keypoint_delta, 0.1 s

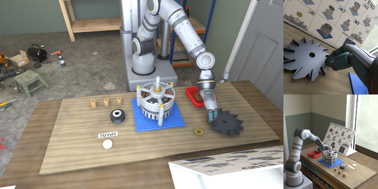R 258 492 407, 19 98 -12, -17 -8 -98, 0, tips 13 36 103, 19 44 105, 5 43 104. Base. Camera 527, -1 67 74, 100 1 0

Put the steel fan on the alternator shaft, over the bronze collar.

R492456502503500503502499494t509541465i494477485m497479484 B500500500
